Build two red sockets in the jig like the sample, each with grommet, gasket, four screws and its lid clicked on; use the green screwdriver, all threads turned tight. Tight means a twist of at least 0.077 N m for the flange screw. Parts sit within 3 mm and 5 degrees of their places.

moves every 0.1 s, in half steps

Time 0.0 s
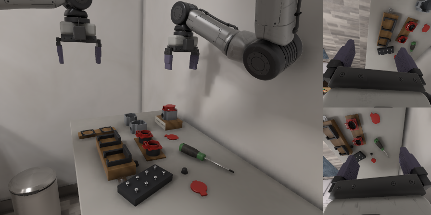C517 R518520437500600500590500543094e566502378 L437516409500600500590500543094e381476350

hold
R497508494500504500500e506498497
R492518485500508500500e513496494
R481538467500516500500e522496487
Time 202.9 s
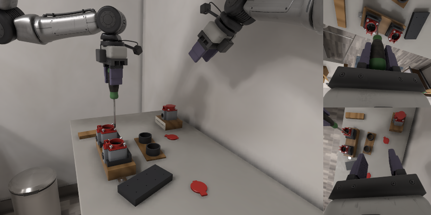C517 R528508412452574547570500572050e568479311 L462531409499600499568500427029e381489413

L502502498502376500500
L502500498502378502500e510522407
L502498498500378500500
L500500502500376500500
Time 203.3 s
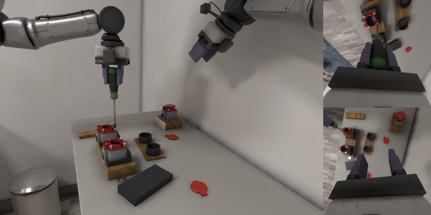C517 R528508412452574547570499572050e568479311 L462531409500600499600500507029e383494393

L500500500500376500500
L502500498502378500500e539506395
L504500499502378500500
L502500502500378500500e557494396
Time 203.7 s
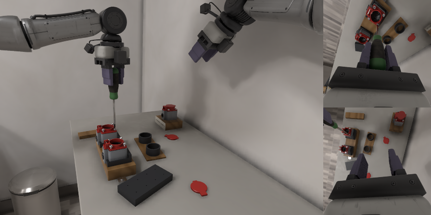C517 R528508412452574547570500572050e568479311 L462531409500600499556501583029e391495370

L502498500500376500500
L502498500502376500500e576482401
L502500500502386500500
L502500502502428500500
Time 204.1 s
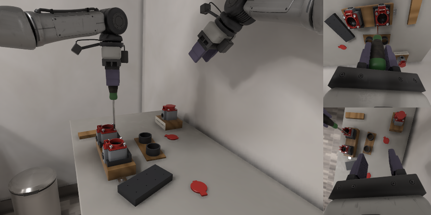C517 R528508412452574547570500572050e568479311 L462531409501600500476501597029e406492349

L502498502500472500500
hold
hold
L502508502500506500500
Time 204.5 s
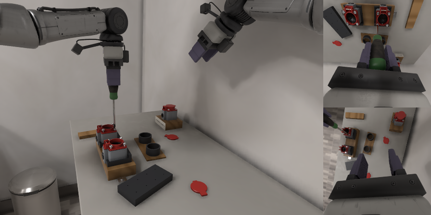C517 R528508412452574547570499572050e568479311 L462531409501600500471501596029e409491347

L502516502500516500500
L502512502502556500500e455514547
L502506502502598500500e425520580
L500506500500620498500
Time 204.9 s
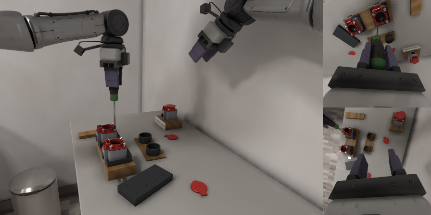C517 R528508412452574547570500572050e568479311 L462532409500600499509501600029e401493356

L500506500500624498500e425514604
L500506500502626498500
L498506500500628498500
L500506500502626498500e452496610
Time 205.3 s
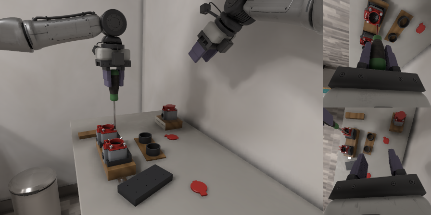C517 R528508412452574547570499572050e568479311 L462532409500600498589501546029e388495377

L500506500502626498500
L500506500502626500500
L500506500500626500500
L500506500500626500500e485476603
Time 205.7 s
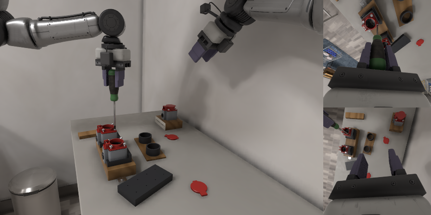C517 R528508412452574547570499572050e568479311 L462532409499600499591501460029e382493399

L500506500500626498500
L500506500500626498500
L500506500502626498500
L500506500502626498500
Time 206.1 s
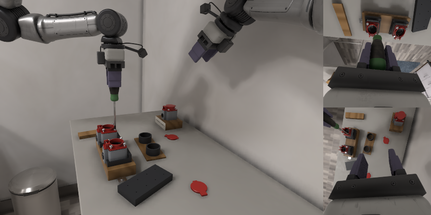C517 R528508412452574547570499572050e568479311 L462532409499600500525500403029e381487418

L500506500500626500500
L502506500500626500500e520464582
L502506500500626500500
L500506500500626498500
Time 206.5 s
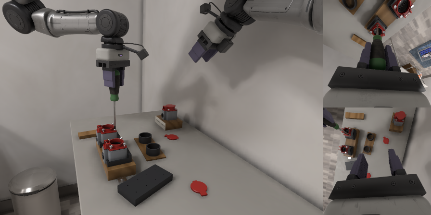C517 R528508412452574547570499572050e568479311 L462532410499600500440499420029e385480435

L500506500502626498500
L500506498502626498500
L502506500502626500500
L502506500502626500500
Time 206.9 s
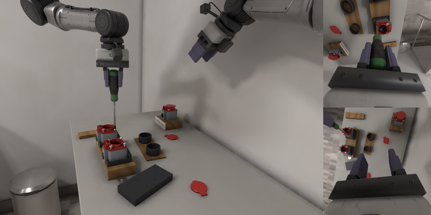C517 R528508412452574547570499572050e568479311 L462533409500600501400500497029e392472448

L502506500500626500500
L500506500500626500500
L500506500500626498500e561446554
L500506498502626498500
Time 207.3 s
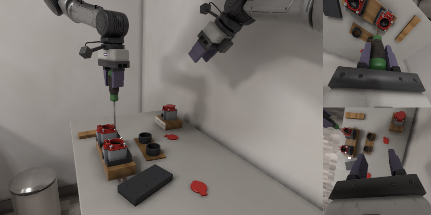C517 R528508412452574547570499572050e568479311 L462533409501600500435501576029e403461459

L500506498502616498500
L500500500502572500500
L500494502500516500500
L500490500500452500500
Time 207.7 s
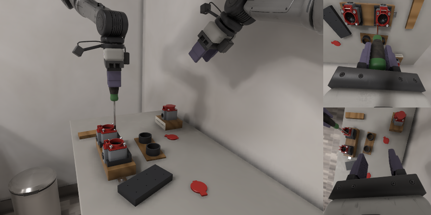C517 R528508412452574547570499572050e568479311 L462532409501600500466500594029e411454465

L500488500500404500500
L498494498500380500500
L500498500502376500500
L500500500502376500500
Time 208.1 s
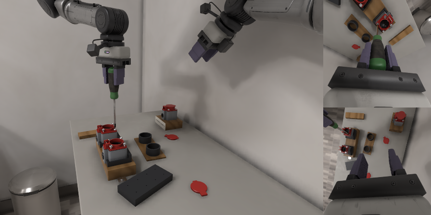C517 R528508412452574547570500572050e568479311 L462531409500600501412500547029e399464457

L500500500500378500500
L498502500500378500500
L498502502500376500500
L500500500500376500500
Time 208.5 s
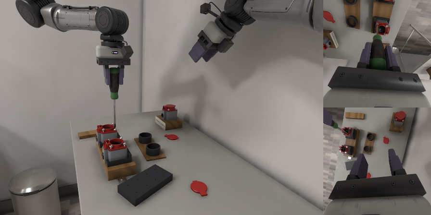C517 R528508412452574547570500572050e568479311 L462531410500600500413500450029e390474445

L500500500500376500500
L500500498502376500500
L500500498502376500500
L500500498500378500500
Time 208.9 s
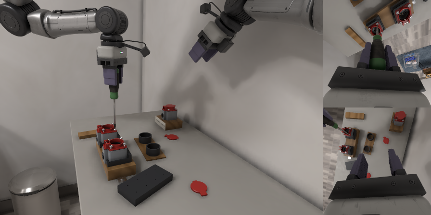C517 R528508412452574547570500572050e568479311 L462531409499600501474500403029e383482430

L500500500500378500500
L500500500500376500500e489530425
L502500498500376500500
L502500500502376500500
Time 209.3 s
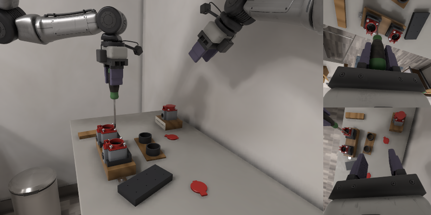C517 R528508412452574547570500572050e568479311 L462531409499600499568500427029e381489414

L500500498502378500500
L500500498500378500500
L500500500500376500500e514518405
L502500500500376500500
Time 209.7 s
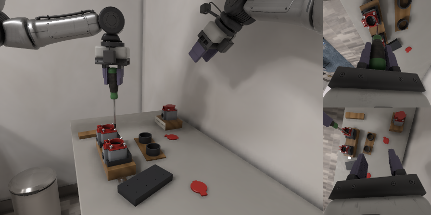C517 R528508412452574547570500572050e568479311 L462531409500600499600500507029e382494394

L502500500502378500500
L502500498502378500500e536508393
L502500500500376500500
L502500502500376500500
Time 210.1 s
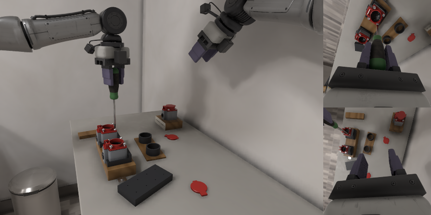C517 R528508412452574547570500572050e568479311 L462531409501600499556501583029e390495371

L502500500500378500500e565488397
L502500500502378500500
L502498502502384500500e576478412
L502498500500426500500
